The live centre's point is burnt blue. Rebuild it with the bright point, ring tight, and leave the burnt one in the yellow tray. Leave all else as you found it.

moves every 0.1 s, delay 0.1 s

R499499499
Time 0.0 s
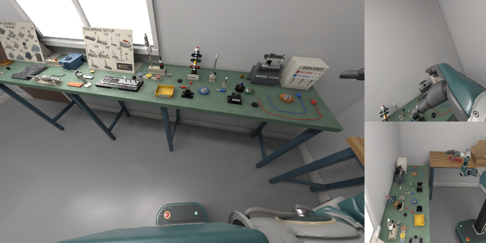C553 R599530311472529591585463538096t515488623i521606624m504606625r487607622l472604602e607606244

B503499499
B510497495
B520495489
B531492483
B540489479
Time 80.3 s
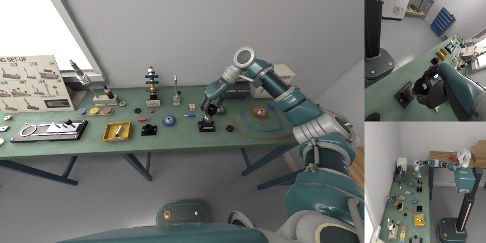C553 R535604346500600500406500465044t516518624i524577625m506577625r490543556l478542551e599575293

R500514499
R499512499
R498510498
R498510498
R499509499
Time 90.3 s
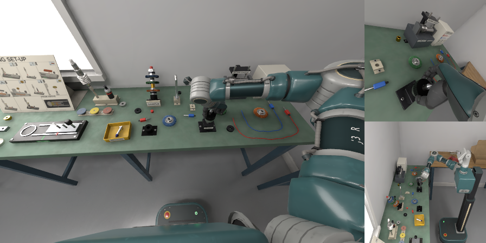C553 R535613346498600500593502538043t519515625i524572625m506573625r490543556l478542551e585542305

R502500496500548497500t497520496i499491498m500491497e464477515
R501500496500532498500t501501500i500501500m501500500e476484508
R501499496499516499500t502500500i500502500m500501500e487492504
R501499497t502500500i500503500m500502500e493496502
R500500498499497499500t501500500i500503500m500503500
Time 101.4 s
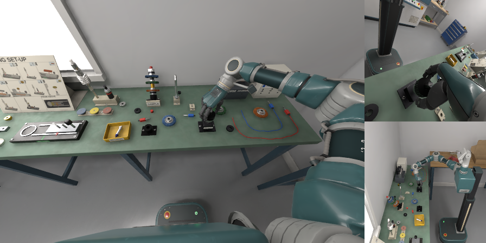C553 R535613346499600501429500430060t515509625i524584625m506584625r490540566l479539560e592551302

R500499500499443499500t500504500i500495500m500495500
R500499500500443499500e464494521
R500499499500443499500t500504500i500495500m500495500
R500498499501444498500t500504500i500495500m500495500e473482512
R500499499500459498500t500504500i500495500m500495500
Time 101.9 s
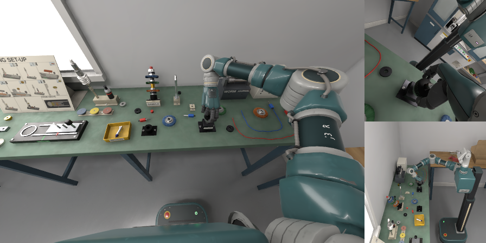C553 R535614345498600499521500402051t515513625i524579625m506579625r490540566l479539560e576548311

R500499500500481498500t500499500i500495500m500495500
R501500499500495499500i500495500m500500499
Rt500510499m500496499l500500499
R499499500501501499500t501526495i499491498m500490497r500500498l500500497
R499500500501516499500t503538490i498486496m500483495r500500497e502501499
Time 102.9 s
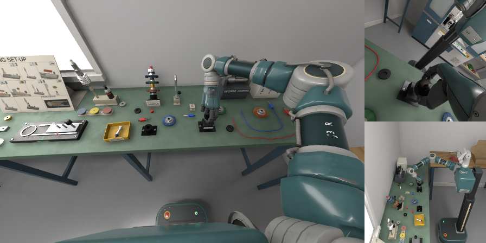C553 R535613346500600500475500403043t515516624i524573625m506576625r491540561l479540555e585548307

R499501500501556500500
R499501500501557499500t505537489m499479493r500501497l500501498e539496469
R500501500502557499500
R500502500502556499500
R501502500502554499500r499501499l500501499e531494465
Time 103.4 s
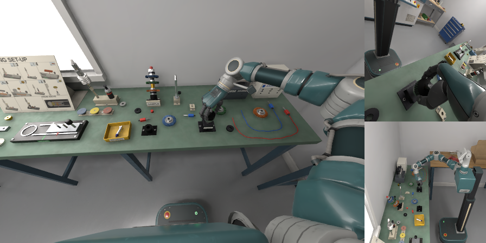C553 R534613346500600499405500468043t516516624i524574625m506576625r491541557l479541552e603547292

R502502500501552499500
R502502500501547499500e517486475
R503502500502540499500i497480495r500502499
R503502500501535498500
R504503499501533498500
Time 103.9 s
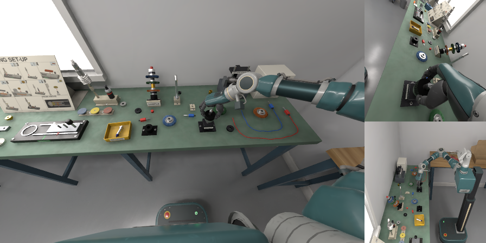C553 R534613346499600500412499547043t518517624i524574625m506576625r490542556l478542551e612541280

R504503499500532498500e502495495
R504502499500532498500t500536489e502502497
R504502499500533497500
R504502498500535497500
R504502499501540498500t498536489
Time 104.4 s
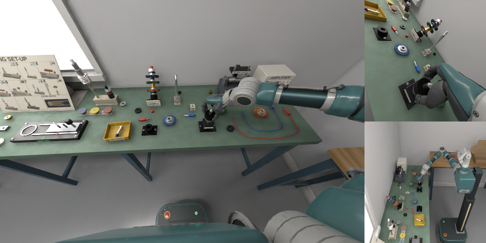C553 R534613346498600500451500587043t519517624i524575625m506576625r490543556l478542551e612539280

R504502499501544498500
R504502498500549497500e476496531
R504501498499554497500e467493538
R505501498500557498500e462494539
R505501498500556498500t496536489m500480494e459498537
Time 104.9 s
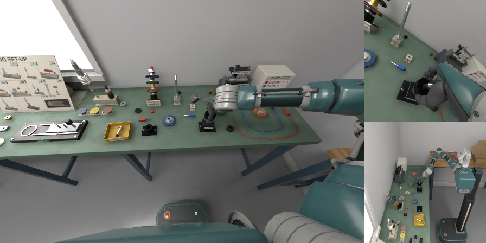C553 R534613346498600500532500595043t519516625i524574625m506575625r490543556l478542551e599539294

R504500497500547497500
R503500497499537497500
R504500496499528498500
R504500495499522499500
R504500495499517499500t502538489i497483496
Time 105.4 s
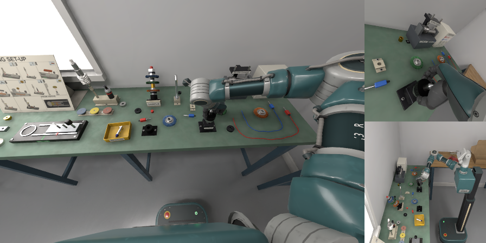C553 R535614346499600501585501552043t513515624i524572625m507575625r490543556l478542551e587540304

R504500495499513498500
R503500495499508498500t505539489e495498503
hold
hold
hold
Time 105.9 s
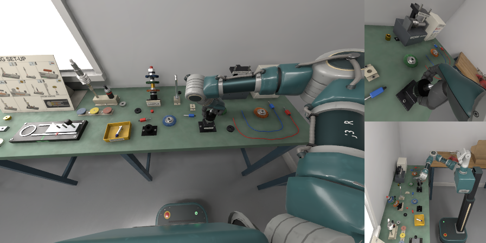C553 R535613346499600501592500539043t513515624i525572625m507575625r490543556l478542551e584540305

R503500495499514499500t506539488i497483495
R503500495499526499500e484496508
R503500495499521499500e484493507
Rt510539489
R503499494499503499500t514539489
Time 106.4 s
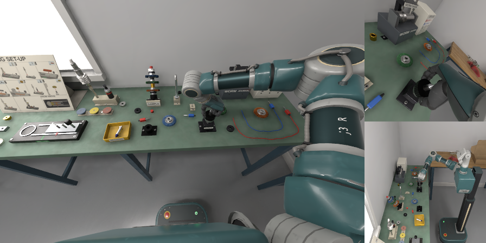C553 R535614346499600501599501517043t508515624i526571625m508575625r490543556l478542551e580538307

hold
R502499495t515540488
R502499495499503499500
R502499496499508499500t516540488
R502499496499514499500e492499504
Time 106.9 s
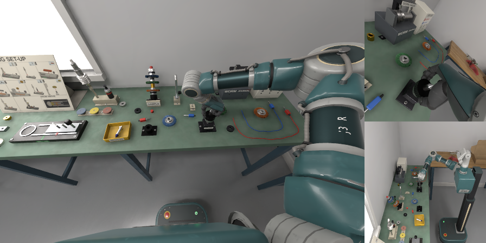C553 R535614346499600501599501515043t509515624i526571625m508575625r490543556l478542551e579538308

R502499496500512499500t518540487e492496503
Re495499502
Rt521540487i495484495m497480493
hold
Rt515531493i497487497m498484495
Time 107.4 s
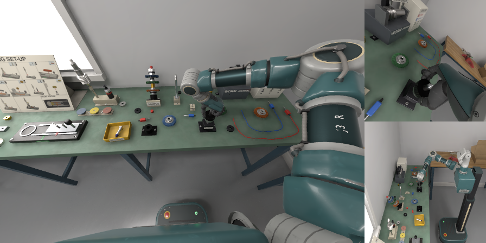C553 R535614346499600501600501505043t509515624i526571625m508575626r490543556l478542551e578537308

R501499496499502499500t506511499i498496499m500495499
R501499497499500499500t498500500i499500500m501501500
R501500497499499499500t498499500i499501500m501502500
R501500498500497500500t498500500i500501500m501503500
R500500499500496500500t499500499i500502500m501504500
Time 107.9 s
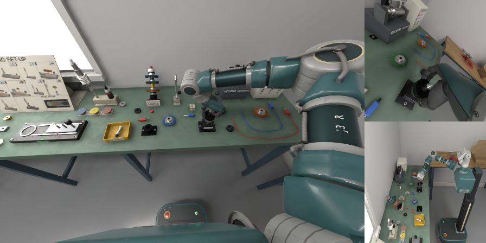C553 R535614346500600500600500507049t509510624i526573625m508575626r490543556l478542551e578537309

R499499499500496499500t500498499i500506500m500506500r500499501l500499501
R499498499t503495500i499511500m499510500r500500503l500498504
R499495499500498500500t506491500i498514500m499512500r500499504l500499503
R499483499500496500500t505495501m499507500r500497504l501499505
R500468499500493500500r500498505l501499504e505480492
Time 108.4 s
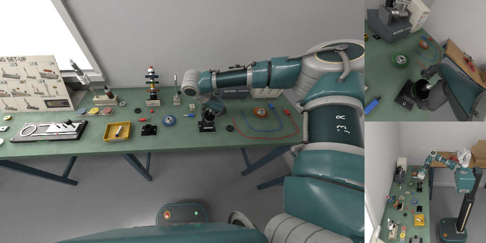C553 R535612346500600500599500512069t513503624i525586625m507588626r490542559l478540554e579536308

R502454497500491500500t501502500r500500504l501499504e508465485
R506449495501489501500m499500500r500500504l500500502e514463479
R511454491506489504500l500500502e528474472
R517464489511489507500l500500501e541487465
R522470486514489508500r500500501
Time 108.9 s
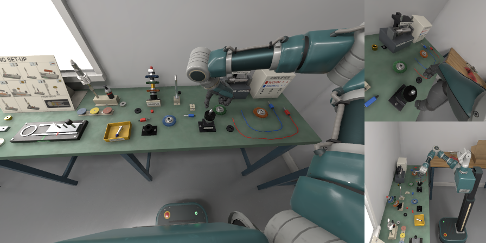C553 R539591344496600506596502529070t515504624i524589625m506589626r490540565l479539559e590522296

R524471485515489509500
R523472484514489509500
R522475485513490508500
R517479488511492506500
R512484492508494505500
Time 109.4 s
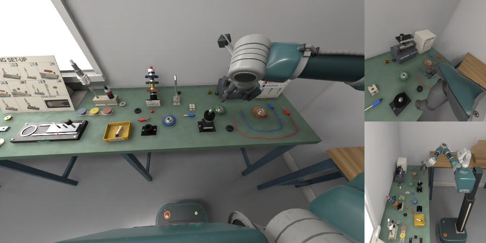C553 R550576338478594528588506548070t515504624i524589625m506589626r490540566l479539560e612528273

R506491496
R502497498502499501500
hold
R498500499
hold
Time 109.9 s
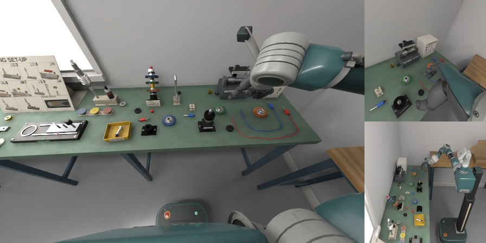C553 R553573337474591532585506552070t515504624i524589625m506589626r490540566l479539560e615531268

hold
hold
hold
hold
hold
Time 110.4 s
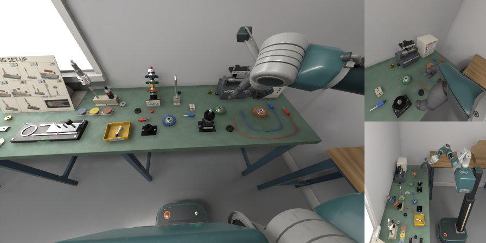C553 R553573337474591532585506552070t515504624i524589625m506589626r490540566l479539560e615531268

hold
hold
hold
hold
hold
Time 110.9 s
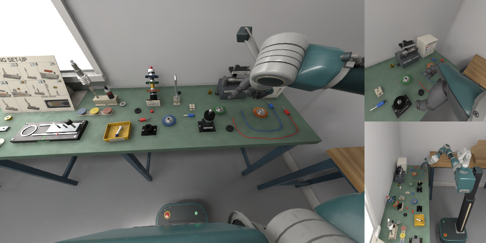C553 R553573337474591532585506552070t515504624i524589625m506589626r490540566l479539560e615531268

done
